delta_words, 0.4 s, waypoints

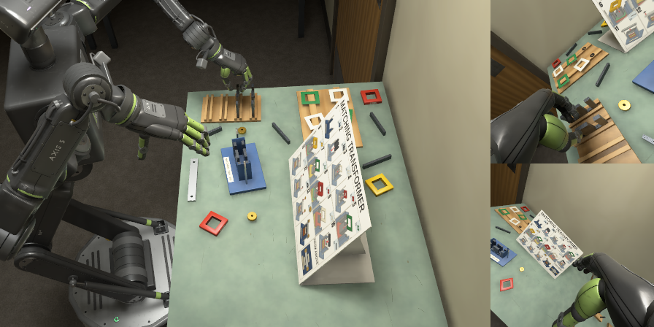R -186 735 659, 0 100 0, 97 0 22, 96, tips 15 -12 123, 21 106 124, 4 106 125, -13 107 122, -28 104 102. L -101 1131 1268, 0 100 0, -100 0 1, 20, tips 15 -29 125, 24 -64 125, 7 -65 125, -10 -41 66, -22 -39 60. Base. Camera 1234, -5 77 64, 100 6 0

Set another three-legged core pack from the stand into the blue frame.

R right 1 tipaway 0 L down 30 tipaway 0 open 1t500500500i500500500m500500500r500500499l500500500 B500500500
